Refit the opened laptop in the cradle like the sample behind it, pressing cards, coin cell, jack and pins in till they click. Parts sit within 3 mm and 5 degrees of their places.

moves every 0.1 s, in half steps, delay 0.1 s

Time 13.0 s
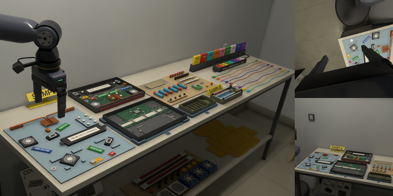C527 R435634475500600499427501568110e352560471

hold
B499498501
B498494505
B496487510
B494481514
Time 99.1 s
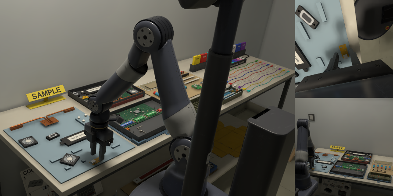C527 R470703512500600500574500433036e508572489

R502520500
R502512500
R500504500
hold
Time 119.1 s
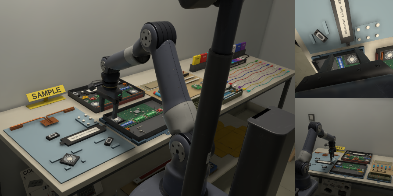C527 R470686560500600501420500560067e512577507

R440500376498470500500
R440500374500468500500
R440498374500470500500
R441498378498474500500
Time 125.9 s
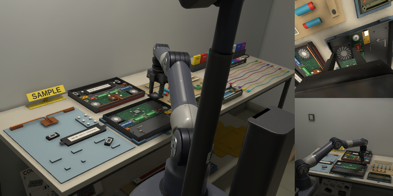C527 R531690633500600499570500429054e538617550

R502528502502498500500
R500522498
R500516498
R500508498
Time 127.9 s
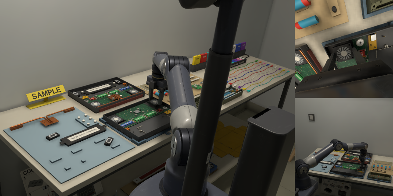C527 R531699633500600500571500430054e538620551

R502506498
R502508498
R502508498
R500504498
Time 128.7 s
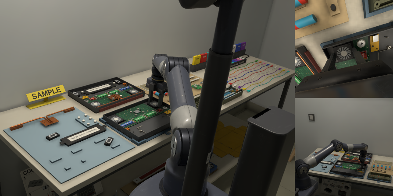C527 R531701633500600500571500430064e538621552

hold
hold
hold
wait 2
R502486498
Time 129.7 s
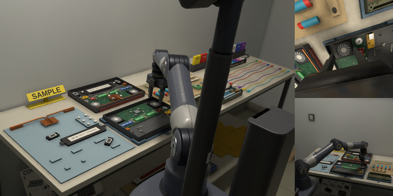C527 R530691631500600500569500428060e538615550

R460456427500514500503
R444472400500524500500
R437490384500534500500
R433498377500542500500
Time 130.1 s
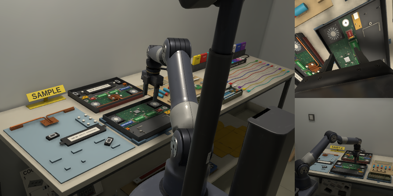C527 R517686609500600501553501415063e533594536

R433500377498546500500
R433500377498548500500
R433500377498550500500
R433498377498550500500
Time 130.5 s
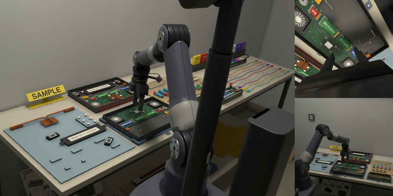C527 R503686586500600501523501403063e527580520

R433498379498548500500
R433500377498546500500
R435500383500542500500
R440502390500534500500
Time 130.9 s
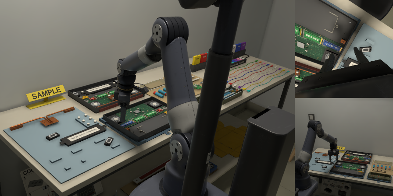C527 R488686560501600501489501401063e522573505

R446506402498524502500
R463520433498516502500
R479534463498508500500
R493540484
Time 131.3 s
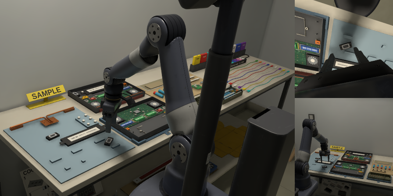C527 R479692544500600501476501403063e517571500

R498534496
R502524500
R502516500
R502510500
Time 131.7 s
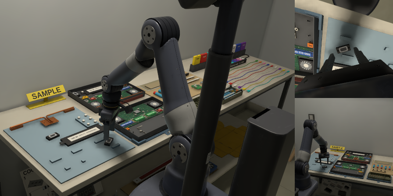C527 R479697544500600500476501403063e514574503

hold
R502500500
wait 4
R502500502
hold
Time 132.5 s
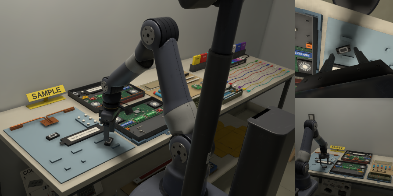C527 R479698544500600500476500403063e514574503

hold
hold
R500506500
R500516500
R502524500
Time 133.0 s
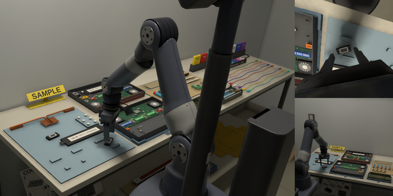C527 R479699545500600500476500403063e513575504

R502526500
R502518500
R500508500
hold
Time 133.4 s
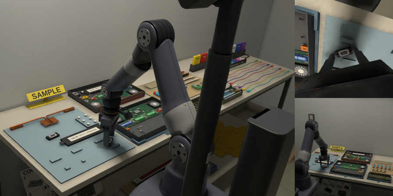C527 R479703545500600500476500403063e511577506

hold
R502498500500500500479
hold
hold
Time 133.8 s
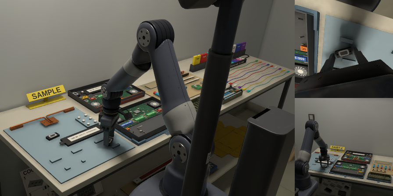C527 R479703545500600500476500403052e511577506

hold
hold
hold
R502490498
R502476498
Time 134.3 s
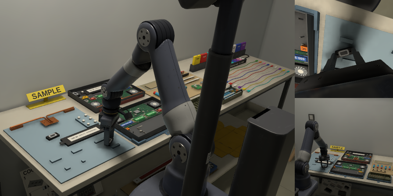C527 R479702545500600500476500403042e512577506

R502456500500498500500
R502454502
R502476500
hold
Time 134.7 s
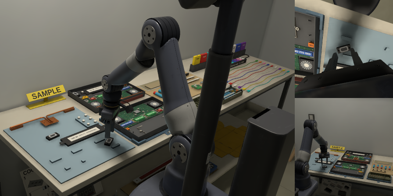C527 R479695545500600500477500403042e515573502

hold
R498504502500500500521
R496512504
R498522502
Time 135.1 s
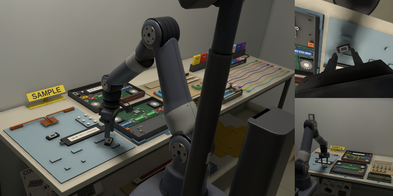C527 R478697545500600500477500403058e514574503

R500526500
R502524500
R502522500
R502514500
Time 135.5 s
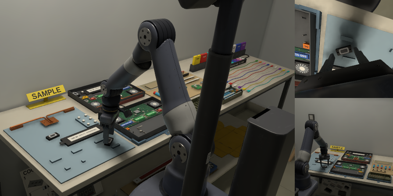C527 R478703545500600500477500403063e512577506

R502506500
hold
hold
R500500500500500500479
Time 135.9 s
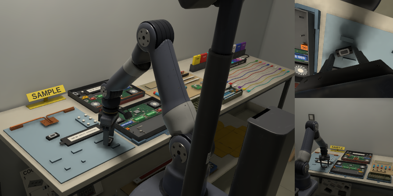C527 R478703545500600500477500403063e511577506

hold
R502498498
hold
hold
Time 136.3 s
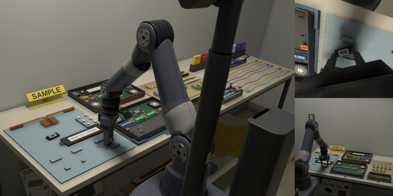C527 R478703545500600500477500403042e511577506

hold
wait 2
R502500500500500500521
hold
hold
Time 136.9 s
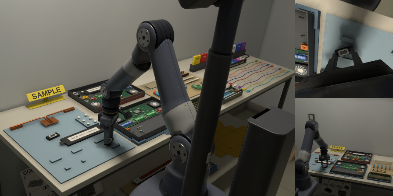C527 R478703545501600500477500403051e511577506

hold
R500498500
hold
R500492500
